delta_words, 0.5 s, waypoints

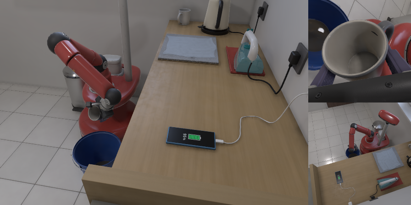R -285 754 885, -46 78 42, -40 -61 68, 78. Camera 1268, 0 61 79, 100 0 0

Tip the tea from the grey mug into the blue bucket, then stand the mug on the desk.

R right 18 up 103 near 38 tipnear 18 ccw 11 tipleft 8 close 10
